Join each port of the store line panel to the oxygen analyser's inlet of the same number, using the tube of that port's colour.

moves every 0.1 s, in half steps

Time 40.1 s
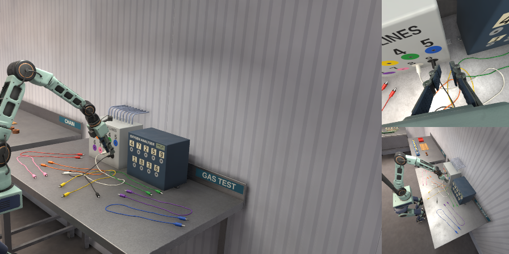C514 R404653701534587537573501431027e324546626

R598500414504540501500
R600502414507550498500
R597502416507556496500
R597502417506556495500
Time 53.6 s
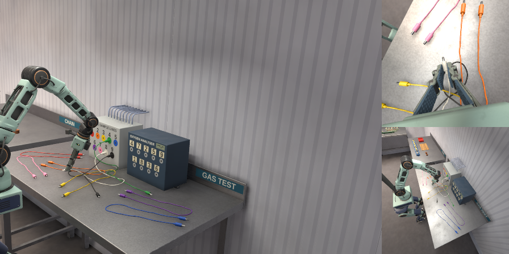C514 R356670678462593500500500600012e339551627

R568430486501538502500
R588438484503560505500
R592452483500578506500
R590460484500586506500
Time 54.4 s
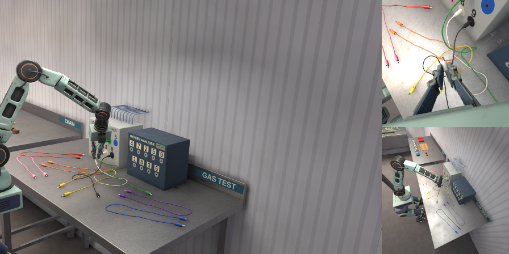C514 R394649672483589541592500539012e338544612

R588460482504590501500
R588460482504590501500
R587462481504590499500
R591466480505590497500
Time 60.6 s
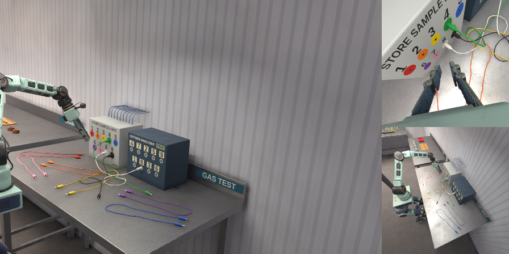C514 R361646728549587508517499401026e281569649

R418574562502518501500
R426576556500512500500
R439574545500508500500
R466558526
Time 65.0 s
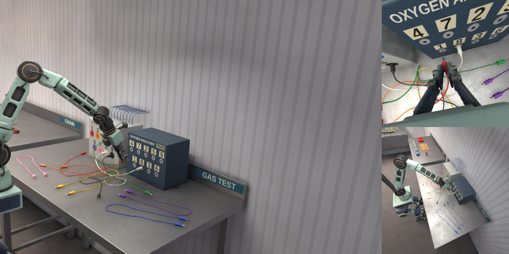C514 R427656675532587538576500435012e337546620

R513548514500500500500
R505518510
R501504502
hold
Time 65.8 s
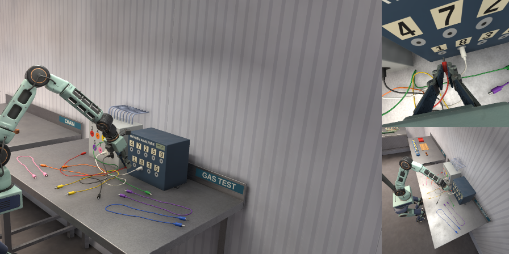C514 R430662679532586539576500435012e341550624

R514498517
R514500517
R514502517
R521500523
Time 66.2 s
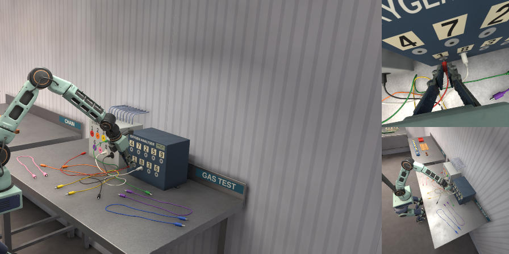C514 R433662682532586539576501435012e343552627

R528500533
R529500535
R530500534
R530502534
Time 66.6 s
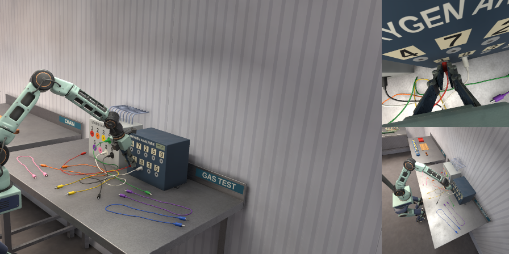C514 R434662684529588536576501435012e345556631

R527502531
R515500519
R504500507
R499500502
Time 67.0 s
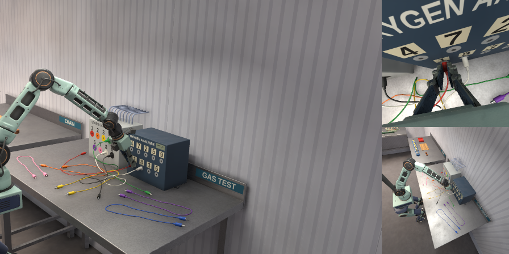C514 R434662684532587538576501435012e344554629

R498500499
R498500499
hold
hold
R500498500500500500514
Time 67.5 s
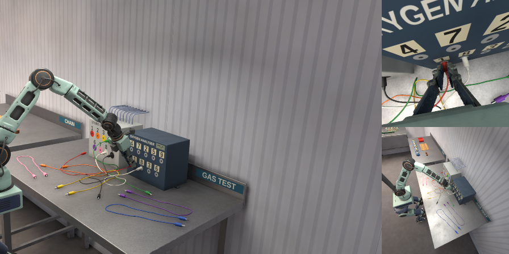C514 R434662684533586539576500435012e344553628

hold
hold
R499498498
R497496497
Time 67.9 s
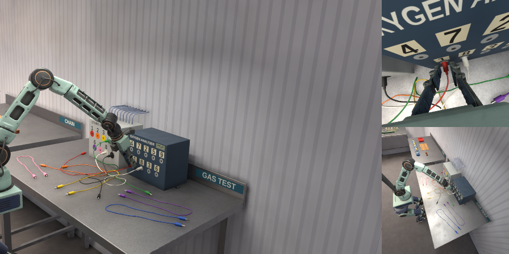C514 R434662683532586539576500435026e344553628

R495492494
R492480491
R489462487500502500500
R484424483500506500500e453472482
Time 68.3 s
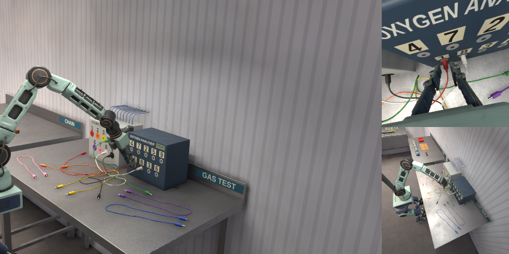C514 R432657681533586539576500435026e341551625

R487394480498512499500e439468480
R501396473498528501500e445478490
R524414461497546503500e456494508
R549446439497560503500e477510531
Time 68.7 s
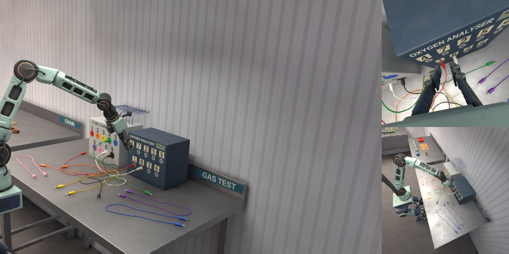C514 R433636675539587531561501421026e329546623

R565472419497570503500e496526551
R573492411499574504500
R574504409499576504500
R572522410499576504500
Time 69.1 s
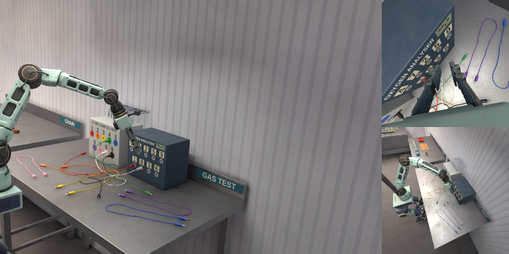C514 R448633657546589506511501401026e332553635

R565544419499574504500
R549572439499572504500
R532596461501570502500
R519612476501564502500e552602557
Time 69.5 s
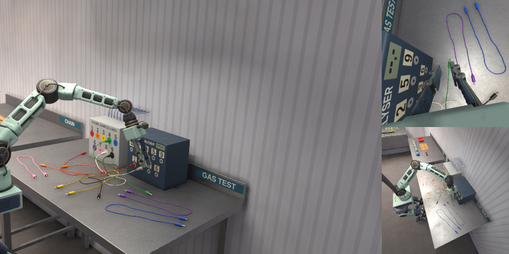C514 R459648643539590482457500410026e345572649

R511610484501550502500e544592542
R505586491500530500500
R503554497
R500524500501502498500
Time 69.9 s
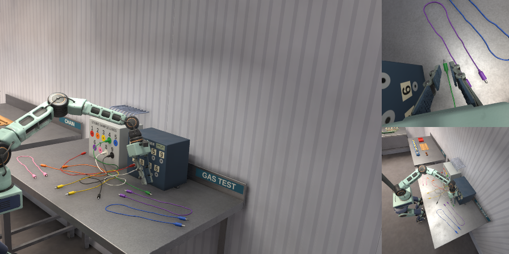C514 R461666641533590472436500423026e352586655

hold
hold
hold
R500500500
R500504500
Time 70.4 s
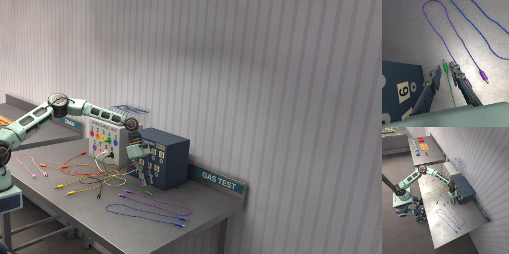C514 R460667641533590473436500423026e352587655

R503522503
R505542504
R503548503
R499542502500500500474
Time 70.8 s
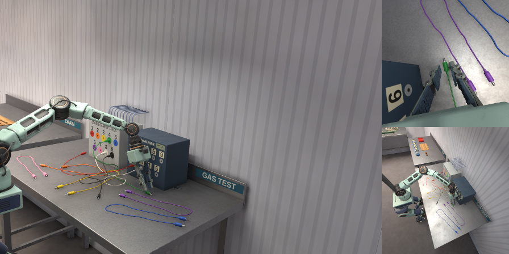C514 R461674641533590473436500423026e353590656

R500526500
hold
hold
hold
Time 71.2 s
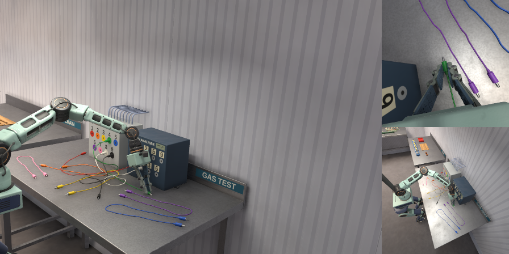C514 R461678641533590473436500423013e354591656

hold
hold
hold
R500496500
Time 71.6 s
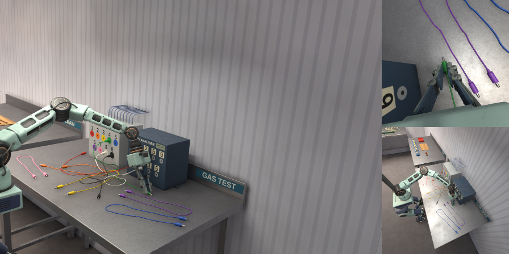C514 R461678641533590473436500423012e354591656

R499478502
R497452503500496500500
R482422513500476500500e463444491
R466404526500454500500
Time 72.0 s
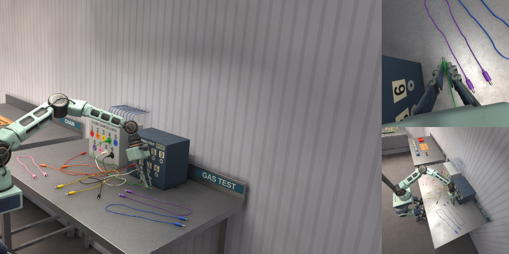C514 R460668643535590475442500418012e350585655

R451412540500434500500
R441430547499420502500
R432450555499414502500
R428460561499412502500
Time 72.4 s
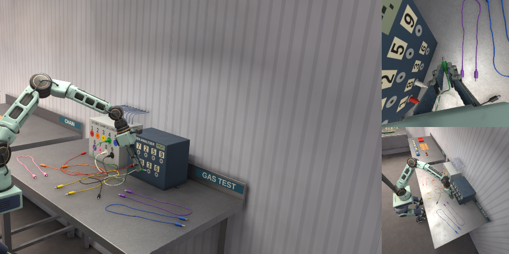C514 R447652653543590498495500400012e335560642

R426468562499412502500
R426472562499414502500
R422472567501416502500
R426474570501424502500e494472448
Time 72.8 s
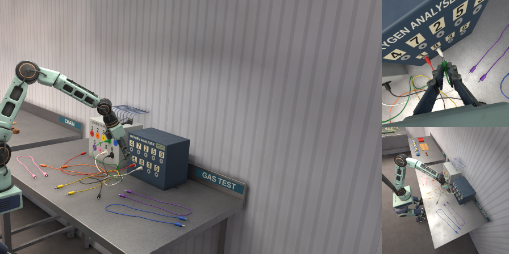C514 R430646667535591524557500418012e331546622

R443478569499448502500
R467484563499476502500
R493492546500492500500
R508498529
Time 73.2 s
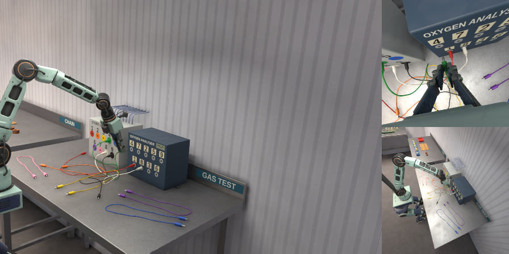C514 R422642680527591532576500435012e330545622

R511502513
hold
hold
hold
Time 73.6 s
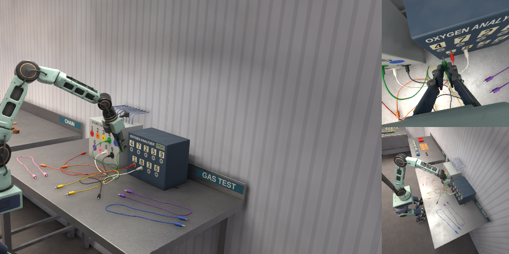C514 R423642681527591532576500435012e331546623

R505500506499498502500
R509500513498498501500
R512500516
R512500516
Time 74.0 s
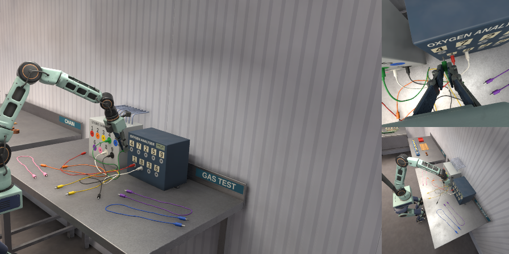C514 R425642684526591531576500435012e332548626

R513500514
R516500517
R520500524
R527500531
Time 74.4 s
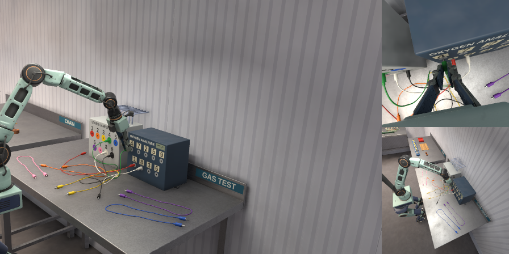C514 R428642687526592531576500435012e335550629

R529500535
R531500538
R526500532
R525498528
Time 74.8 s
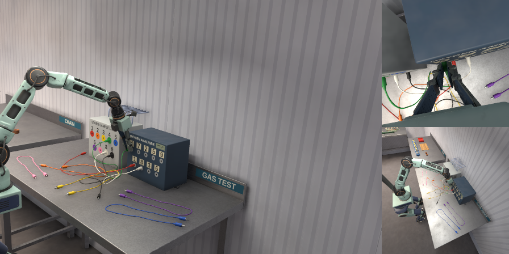C514 R429642688523593528576501435012e338554632

R514498517
R503498505
R498498499
R495496496
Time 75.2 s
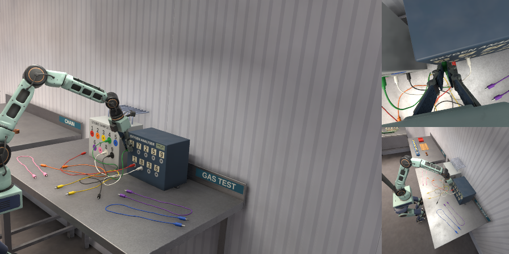C514 R429642688526592531576500435012e336551630

hold
R497496497
hold
hold
R497496497500498500514
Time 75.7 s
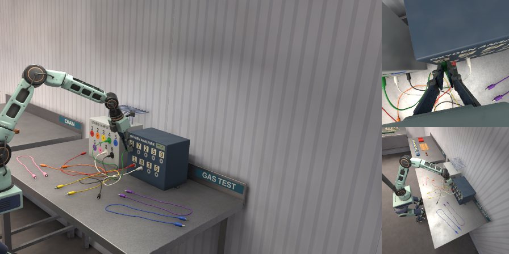C514 R429642688527591531576500435012e336551629

hold
hold
R497496497
R497496497
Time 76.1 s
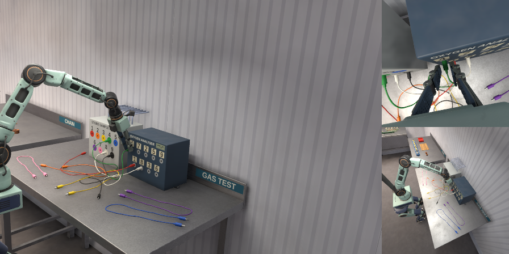C514 R428641688526591531577500436026e335550628

R497492495
R496480493
R492468485
R495460465
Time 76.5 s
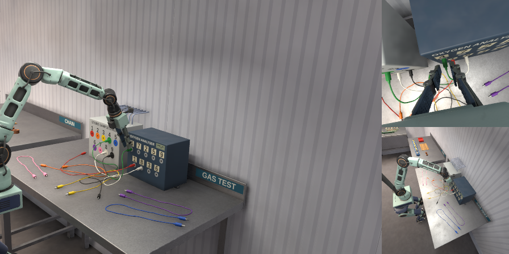C514 R427636685526591532577500436026e334548626

R503464445500492500500
R519488426500466500500e522490460
R529518419500440500500e553504467
R533536422500424500500e578520475
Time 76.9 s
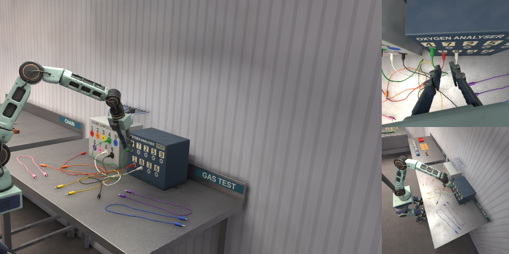C514 R431636669516591538593500462026e338546618

R529542429500414500500e593534481
R525546434502410501500e600546485
R525546436502412501500e601556487
R525548436501412498500
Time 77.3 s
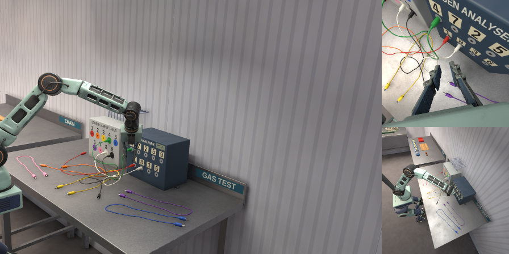C514 R437646655488591540596500528026e360556615

R523548436501412498500
R523550436500412500500
R522550440500416500500
R518554453500428500500
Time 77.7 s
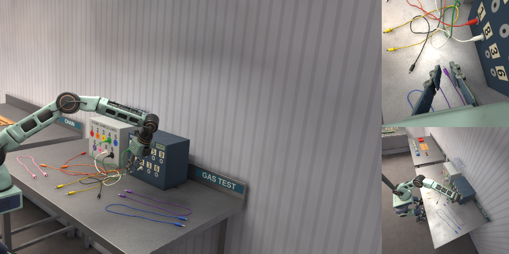C514 R442656641466591525560500580026e379573611

R511556468500446500500
R506554485501466498500
R503542497501484498500
R500524500
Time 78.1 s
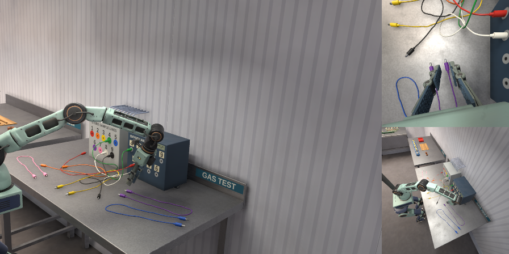C514 R443667638461590517540500591026e386584611

hold
R499500502500500500500
R499498502
hold
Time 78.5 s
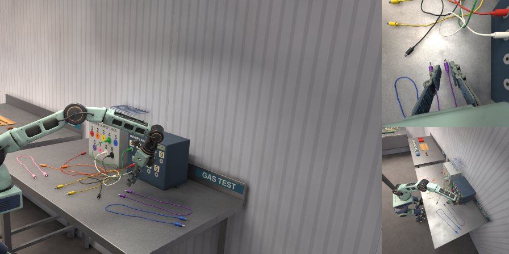C514 R443667638461590517540500592026e386585612

R500502500
R500522500
R499542502502502501500e506516508
R499550502
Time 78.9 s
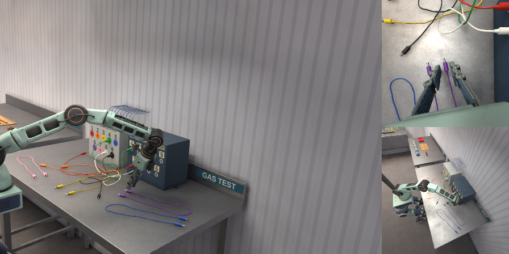C514 R443673639461590518541500591026e387586612

R500544500500502500474
R501524498
R501508498
hold
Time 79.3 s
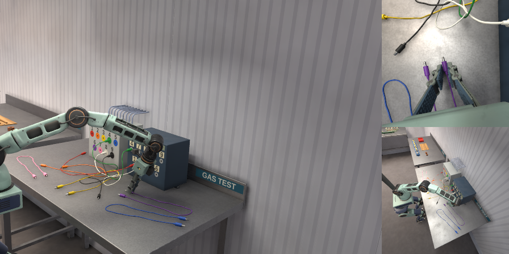C514 R443678639461590518542500591013e388588613

hold
hold
hold
hold
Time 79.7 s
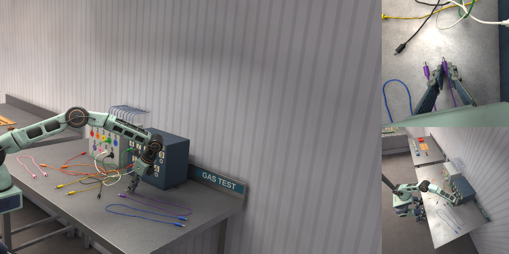C514 R443678639461590518542500591012e388588613

R500496500
R500478500
R500458500500506500500
R500446500500536500500
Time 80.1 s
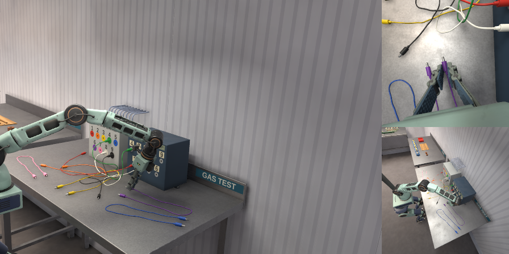C514 R443672639462590520546500589012e387586612

R502446501500568500500
R500450500500584500500
R502460501500588500500e441420496
R505466504499586502500e441432504
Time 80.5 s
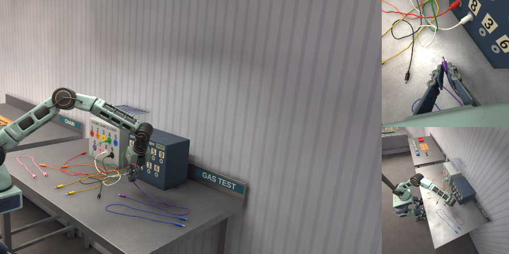C514 R444662639482590539590499544012e376569609

R513468506499584502500e440440506
R520476510500586500500e443450511
R527484514500586500500e447462518
R533492516499588502500e452472528
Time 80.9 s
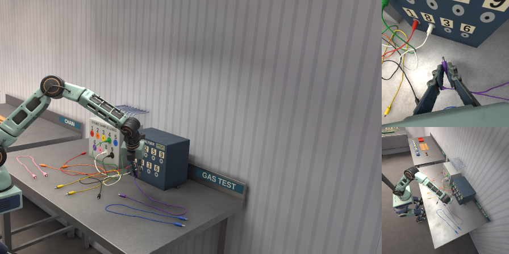C514 R448657641508590542598500480012e364558611

R535500516499586502500e458484536
R541508524498574499500
R547514530498556499500
R541522531500532500500
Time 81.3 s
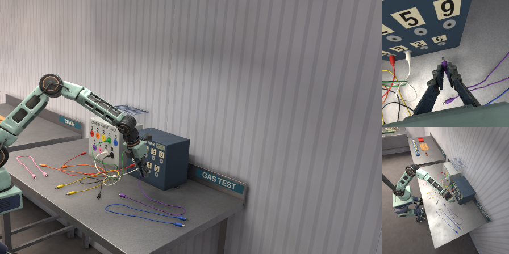C514 R458659647527591532577500436012e359558620

R528524525
R515514515
hold
hold
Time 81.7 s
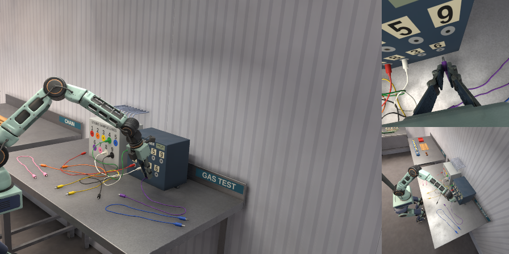C514 R460662649528590532575500434012e361562623

hold
R504500507498500501500
R508500517497502503500
R511502520
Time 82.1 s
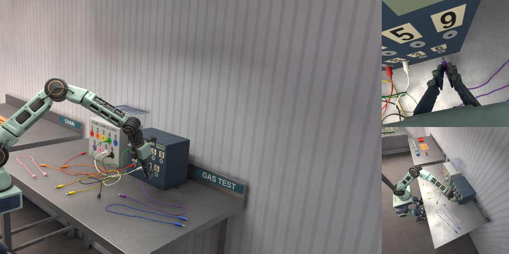C514 R461662652527591531575500434012e362563624

R514500517
R513500514
R514500517
R522500525
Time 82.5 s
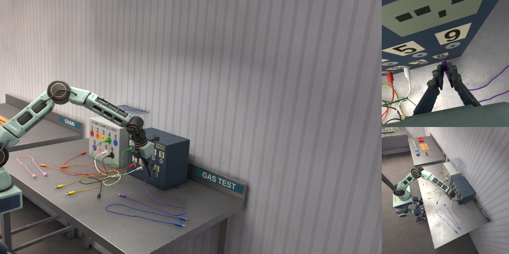C514 R464662655527591530575500434012e364566626

R526502532
R529502535
R533502539
R531502538
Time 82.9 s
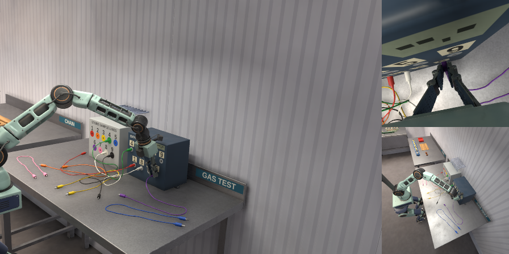C514 R466662657523593528575501434012e368571628

R523500529
R512500516
R501500504
R498500499e484482498
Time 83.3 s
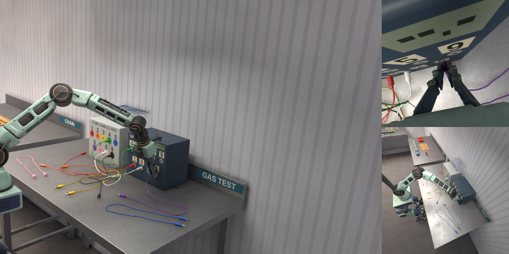C514 R466662657527592530575500434012e366568627

R495500496
hold
hold
R496498499500500500514
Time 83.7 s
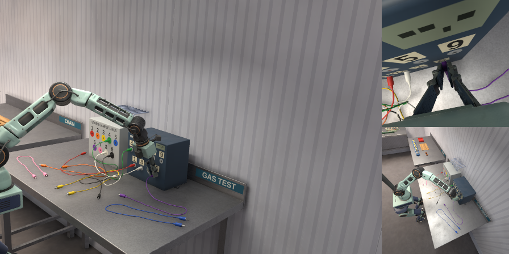C514 R466662657527591531575500434012e365567627

hold
hold
R499498498
R499496496
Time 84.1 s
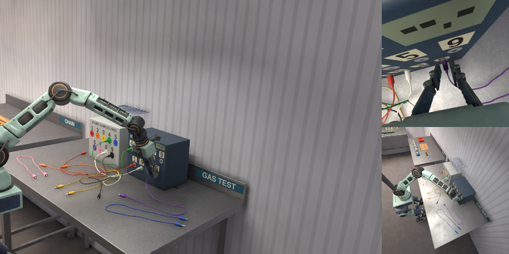C514 R465662656527591531575500434026e365567627

R497490495
R494480492
R485468487
R460462478500504500500
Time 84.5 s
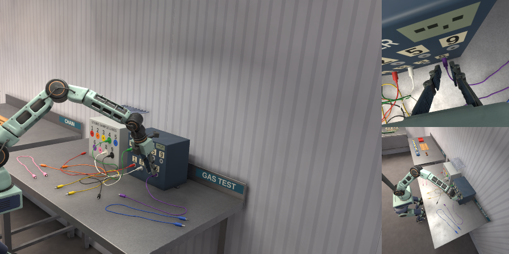C514 R463656654528591531574500433026e362564626

R435464471500512500500
R416480467500536500500
R411500470500564500500e393452519
R413510475500582500500e387474545
